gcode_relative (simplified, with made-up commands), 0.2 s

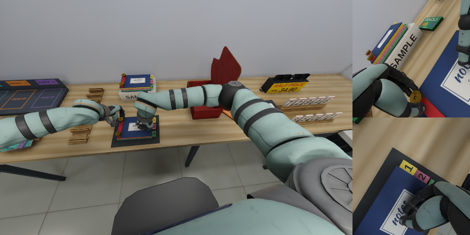R 462 63 52, 33 71 -62, -27 -56 -78, 4, tips 13 31 105, 18 48 105, 3 47 105. L 519 148 50, 0 0 -100, -92 40 0, 21, tips 12 -22 105, 18 -56 106, 4 -56 106. Base. Camera 137 -20 546, 54 -17 -82, -25 -97 4

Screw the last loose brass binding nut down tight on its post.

T1 G91 G1 X0.0 Y0.0 Z0.0 A0.0 B0.0 C0.0 S17.7
T2 G91 G1 X-0.4 Y0.1 Z-0.1 A-0.1 B0.1 C0.4 S17.6
T2 M100 (thumb) -0.2 2.5 -0.8
T2 M100 (index) -0.5 -2.8 -0.6
T2 M100 (middle) 0.0 4.8 0.8
